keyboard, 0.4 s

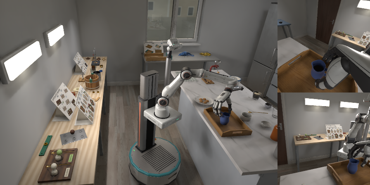R 768 937 1391, 14 92 -38, -93 -1 -36, 89, tips 21 11 177, 30 121 178, 6 121 178, -17 123 173, -38 119 157. Base. Camera 1242, 1 47 88, 100 -1 0

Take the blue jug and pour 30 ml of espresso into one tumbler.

> d5 f32 s14 x13 thumb 0 5 0 index 0 -7 0 middle 0 -6 0 ring 0 -7 0
